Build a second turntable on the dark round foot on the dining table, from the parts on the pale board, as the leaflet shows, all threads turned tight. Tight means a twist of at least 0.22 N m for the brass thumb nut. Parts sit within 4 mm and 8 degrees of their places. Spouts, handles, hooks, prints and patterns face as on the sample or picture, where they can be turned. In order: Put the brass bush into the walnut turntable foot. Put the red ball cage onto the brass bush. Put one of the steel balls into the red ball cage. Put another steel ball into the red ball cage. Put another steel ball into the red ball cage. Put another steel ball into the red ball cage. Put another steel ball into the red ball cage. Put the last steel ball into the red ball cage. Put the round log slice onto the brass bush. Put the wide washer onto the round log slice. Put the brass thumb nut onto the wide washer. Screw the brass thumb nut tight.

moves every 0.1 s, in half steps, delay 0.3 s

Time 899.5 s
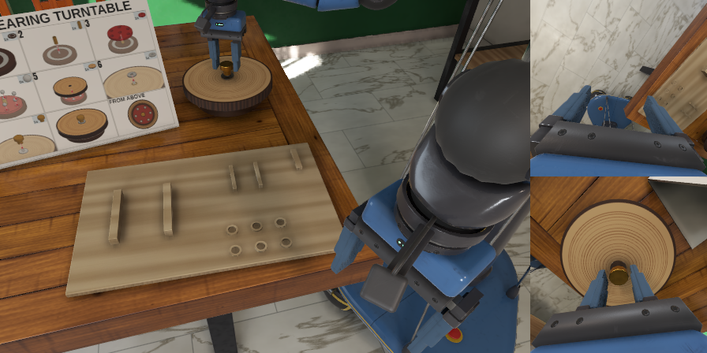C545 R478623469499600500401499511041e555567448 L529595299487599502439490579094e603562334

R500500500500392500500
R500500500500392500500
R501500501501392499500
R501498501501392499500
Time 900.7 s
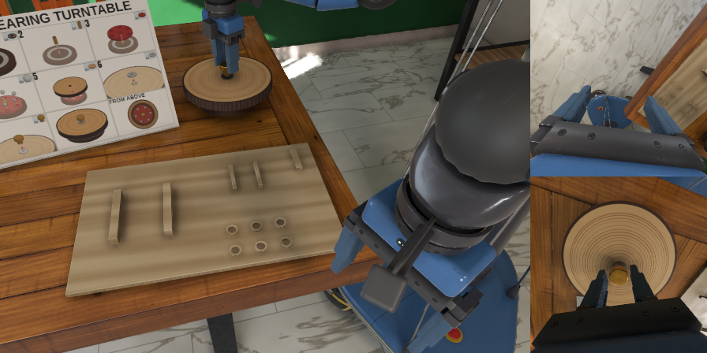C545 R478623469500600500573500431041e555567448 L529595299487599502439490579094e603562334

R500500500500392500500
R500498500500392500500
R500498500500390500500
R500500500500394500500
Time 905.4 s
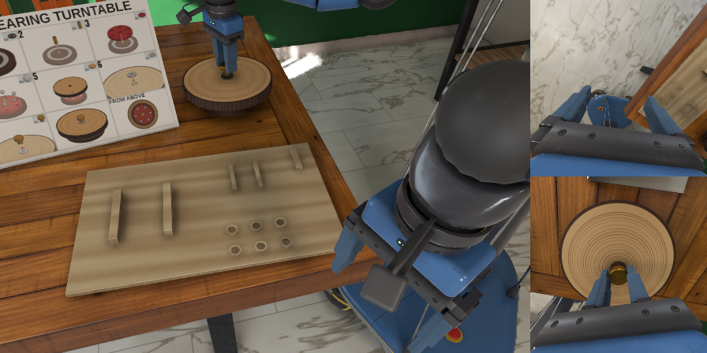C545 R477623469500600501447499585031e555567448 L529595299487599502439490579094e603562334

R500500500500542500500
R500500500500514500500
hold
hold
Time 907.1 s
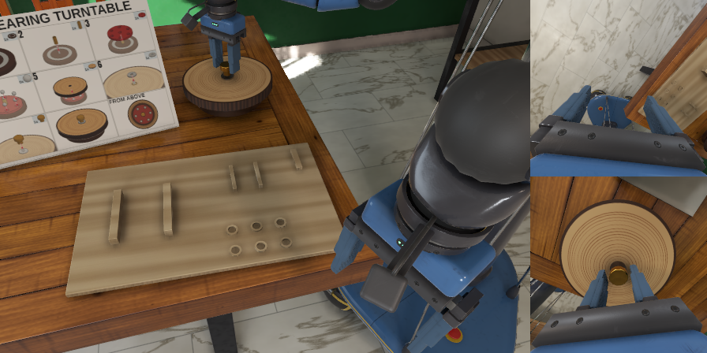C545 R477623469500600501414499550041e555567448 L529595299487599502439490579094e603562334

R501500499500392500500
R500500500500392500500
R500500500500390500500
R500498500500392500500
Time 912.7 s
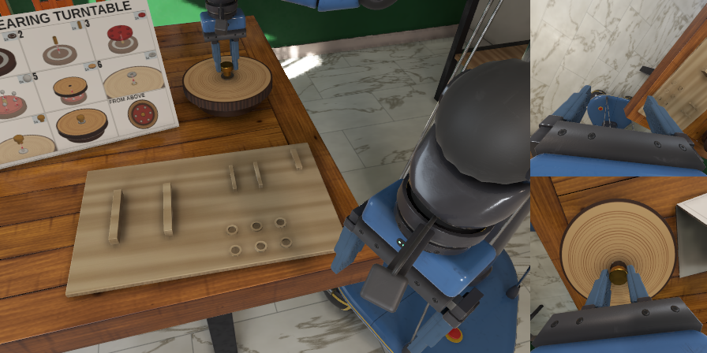C545 R478624469499600500401499487031e555567448 L529595299487599502439490579094e603562334

R500500500500608500500
R500500500500608500500
R500500500500606500500
R500500500500592500500
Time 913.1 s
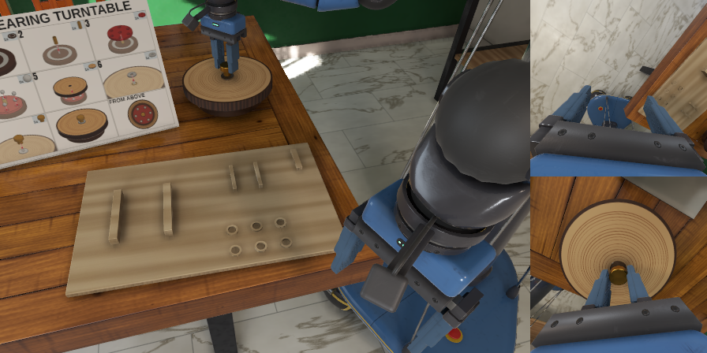C545 R478624469500600500423499564031e555567448 L529595299487599502439490579094e603562334

R500500500500574500510
R500500500500542500500
R500500500500514500500
hold
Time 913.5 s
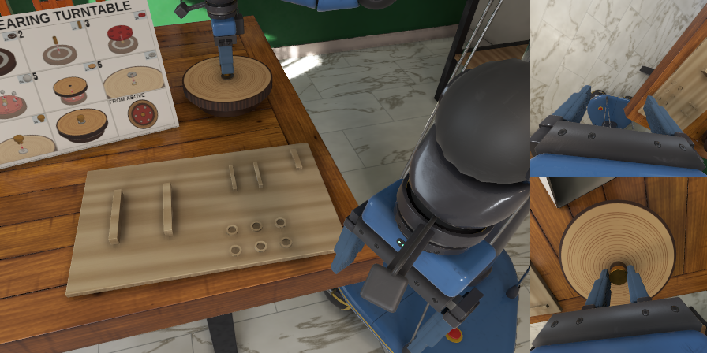C545 R478624469500600501491500600031e555567448 L529595299487599502439490579094e603562334

hold
hold
R500498500500470500500
R500498500500436500500
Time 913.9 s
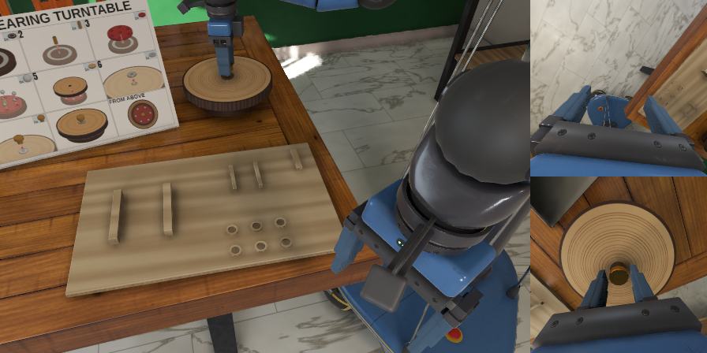C545 R477624469500600500510500599041e555567448 L529595299487599502439490579094e603562334

R500500500500412500500
R501500501500398500500
R503500500500394500500
R501500499500392500500
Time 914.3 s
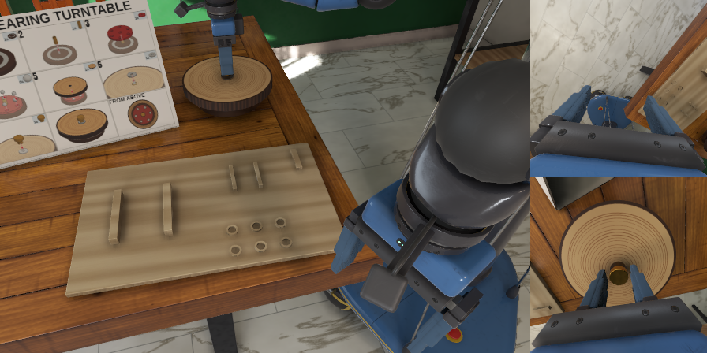C545 R477624469500600501478499597041e555567448 L529595299487599502439490579094e603562334

R500500500500392500500
R500500500499392499500
R500500500499392499500
R500498500500392500500
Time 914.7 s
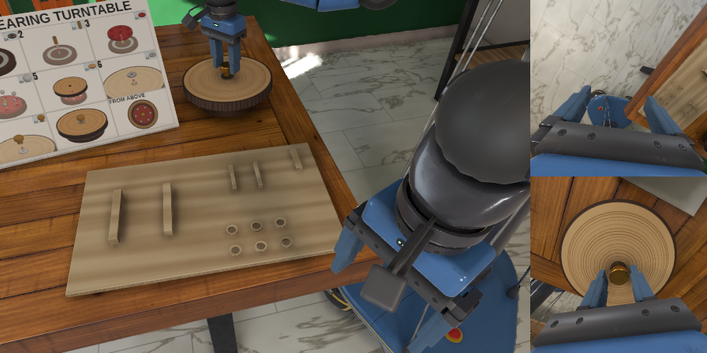C545 R478624469500600501413499550041e555567448 L529595299487599502439490579094e603562334

R500498500500392500500
R500500500500392500500
R500500500500392500500
R500500500500392500500
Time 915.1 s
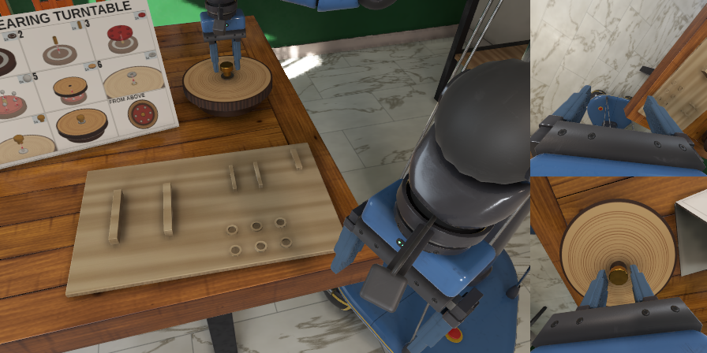C545 R478624469500600500405500470041e555567448 L529595299487599502439490579094e603562334

R500500500500390500500
R501498501500390500500
R501498501500392500500
R500500500500392500500
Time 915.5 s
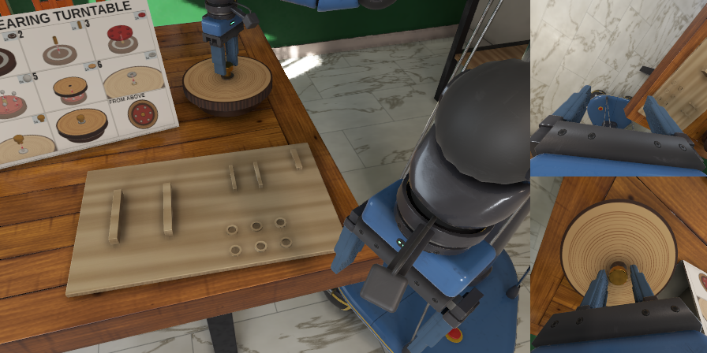C545 R477624469500600500458500409041e555567448 L529595299487599502439490579094e603562334

R500500500500392500500
R500500500500392500500
R500498500500392500500
R500498500500392500500
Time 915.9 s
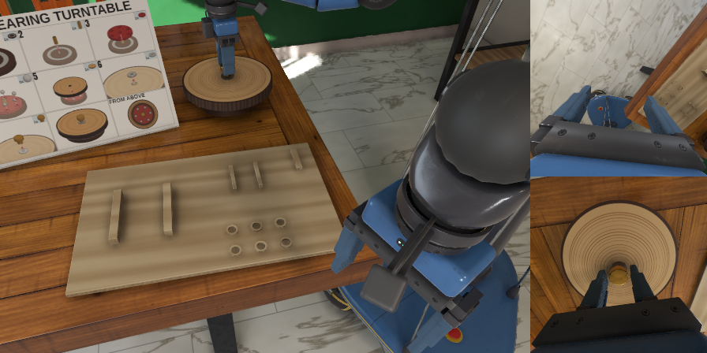C545 R478624469500600500539500408041e555567448 L529595299487599502439490579094e603562334

R500500500500392500500
R501500499500392500500
R500498500500392500500
R501500501500392500500
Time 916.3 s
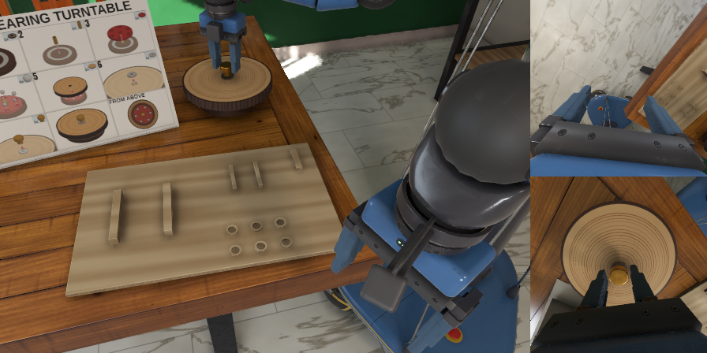C545 R477624469500600500594500467041e555567448 L529595299487599502439490579094e603562334

R500500500500390500500
R500500500500394500500
R500498500500408500500
R500498500500428500500
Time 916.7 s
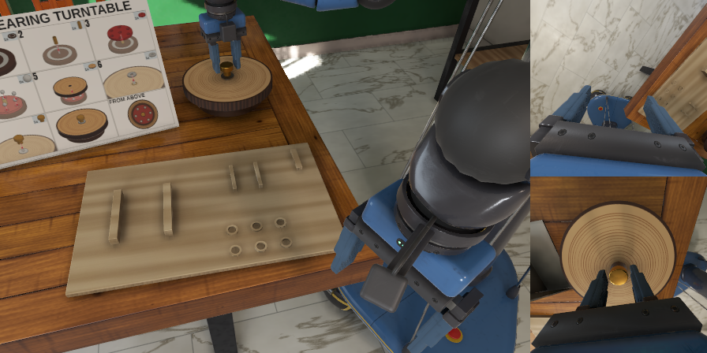C545 R478624469501600500588499548041e554567448 L529595299487599502439490579094e603562334

R500500500500458500500
hold
hold
R500498500499500501460
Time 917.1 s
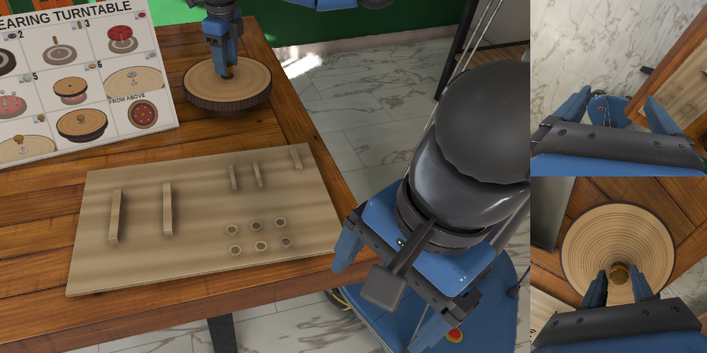C545 R478624469501600500542499591041e554567448 L529595299487599502439490579094e603562334

hold
hold
hold
hold
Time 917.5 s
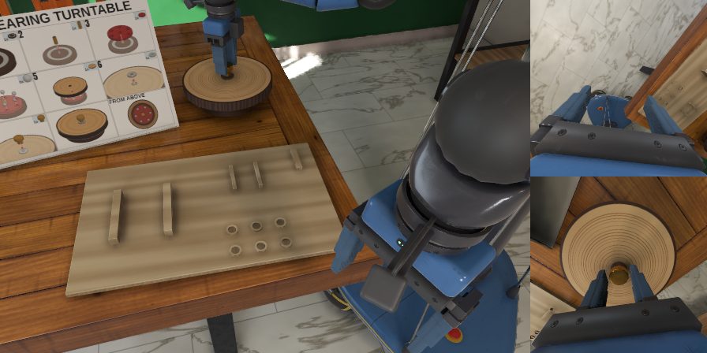C545 R477624469500600500540500592041e555567448 L529595299487599502439490579094e603562334

hold
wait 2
R500500500500530500500
R501500499500564500500
R501500499500586500500
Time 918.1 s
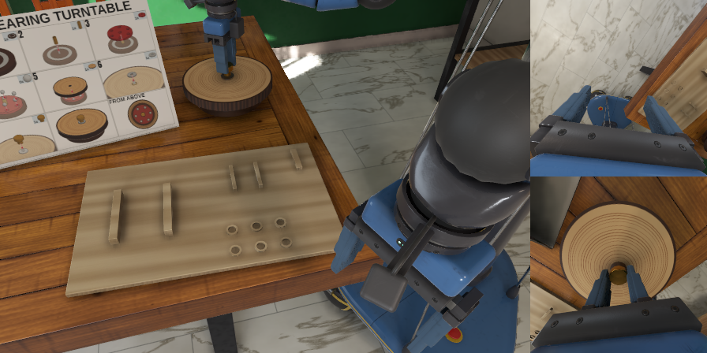C545 R477624469500600500540500592031e555567448 L529595299487599502439490579094e603562334

R501500499501600499500
R501500499500608500500
R501500499500608500500
R501500499500608500500
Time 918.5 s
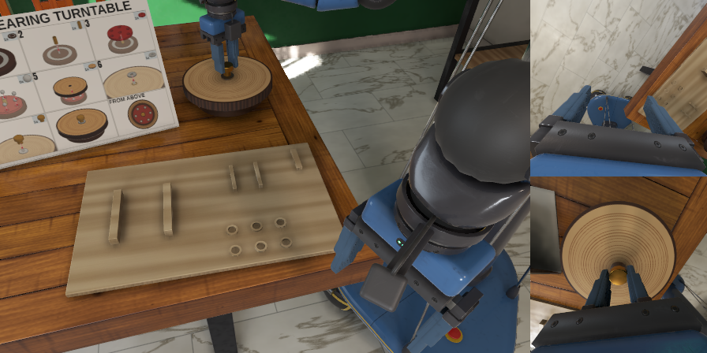C545 R477624469500600500580500560031e555567448 L529595299487599502439490579094e603562334

R501500499500608500500
R500500500500608500500
R500500500500610500500
R500500500500608500500
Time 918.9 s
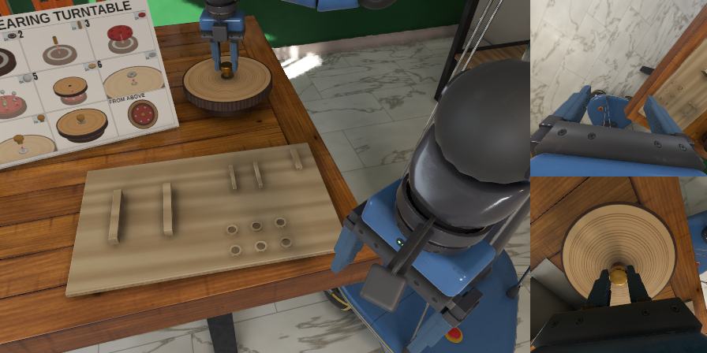C545 R478624469500600500598500481031e555567448 L529595299487599502439490579094e603562334

R500500500500608500500
R500500500500608500500
R500500500500610500500
R500500500500610500500
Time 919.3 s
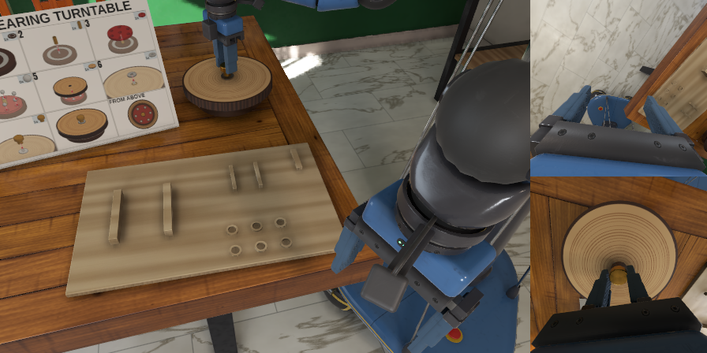C545 R478624469500600500552500415031e555567448 L529595299487599502439490579094e603562334

R500500500500608500500
R500500500500608500500
R500500500500608500500
R500500500500608500500
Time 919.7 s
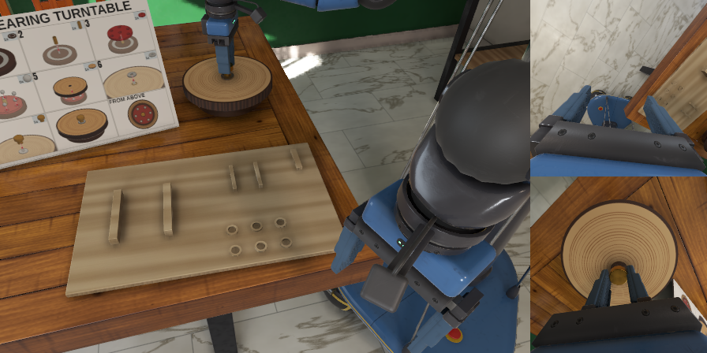C545 R478624469500600500471500404031e555567448 L529595299487599502439490579094e603562334

R500500500500608500500
R500500500500610500500
R500500500500608500500
R500500500500608500500
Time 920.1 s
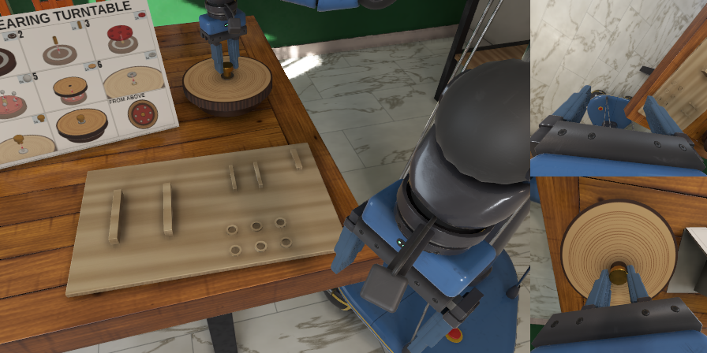C545 R478624469500600500410500457031e555567448 L529595299487599502439490579094e603562334

R500500500500608500500
R500500500500608500500
R500500500500608500500
R500500500500610500500
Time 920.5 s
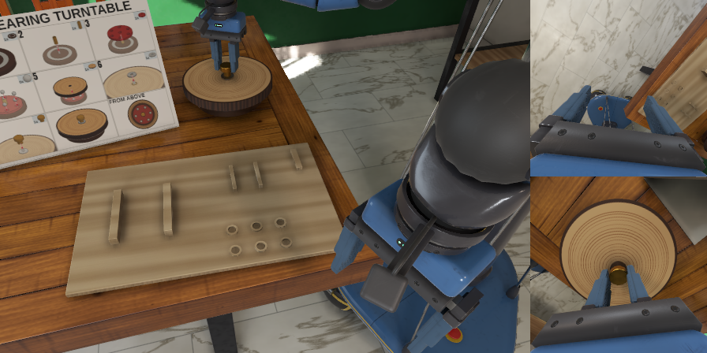C545 R478624469500600500407500538031e555567448 L529595299487599502439490579094e603562334

R500500500500606500500
R500500500501592499500
R500500500501574499510
R500500500500542500500
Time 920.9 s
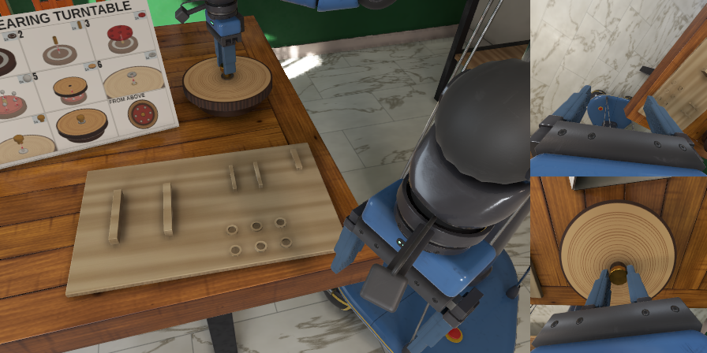C545 R477624469500600500465500594031e555567448 L529595299487599502439490579094e603562334

hold
hold
hold
hold
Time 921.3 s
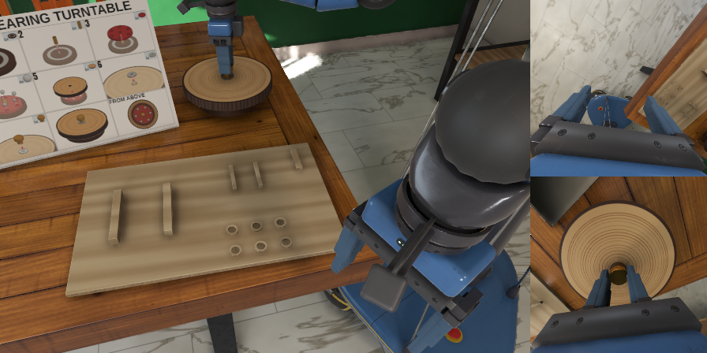C545 R477624469500600500510500600037e555567448 L529595299487599502439490579094e603562334

R501500501500470500500
R501500501500438500500
R500500500500416500500
R500498500500400500500
R500498500500392500500
